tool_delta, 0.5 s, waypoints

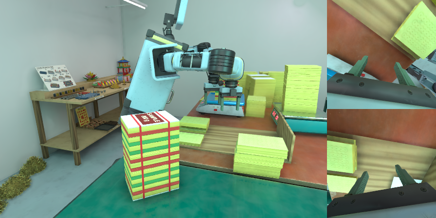R 366 317 1109, 0 100 -3, 100 0 4, 76. L 306 317 1266, -1 100 2, -100 -1 -4, 75. Base. Camera 464, 0 27 96, 100 2 0

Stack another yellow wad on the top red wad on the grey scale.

R483495556500500495500 L521512555500500495500 B500500500
